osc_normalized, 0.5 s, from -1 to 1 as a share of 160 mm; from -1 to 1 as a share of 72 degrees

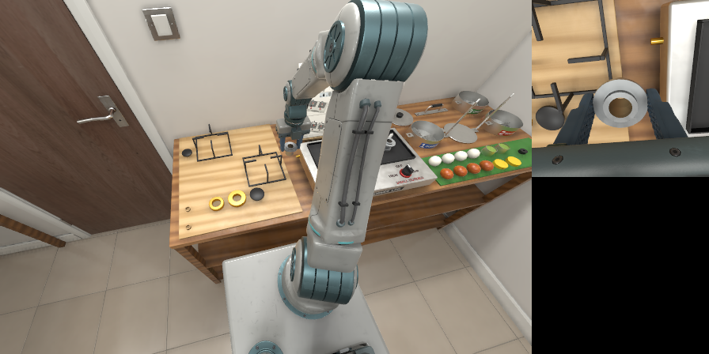R 511 -87 155, 0 1 -100, -2 -100 -1, 52. Base. Head -14 54. Camera -6 133 727, 57 -14 -81, -24 -97 0

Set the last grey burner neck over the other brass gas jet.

[-0.089, -0.724, 0.036, -0.005, 0.000, 0.001, 0.24, 0.000, 0.000, 0.000, 0.000, 0.000]
